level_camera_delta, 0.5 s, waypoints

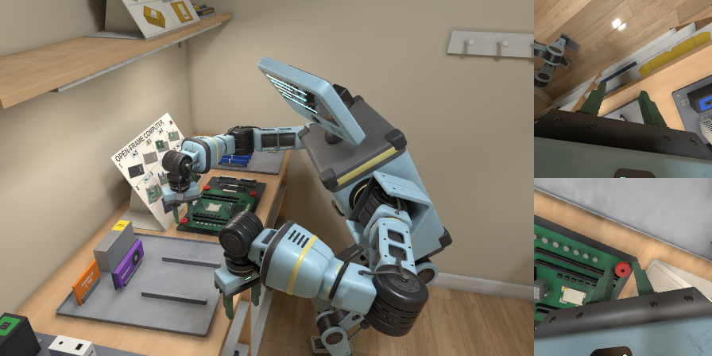R -267 740 1017, 0 100 0, -91 0 -42, 34. L -44 674 590, 0 100 0, -82 -1 -57, 58. Base. Camera 786, 1 50 87, 100 -2 0

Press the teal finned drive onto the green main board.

R505454520500499500501 L500500500 B500500500
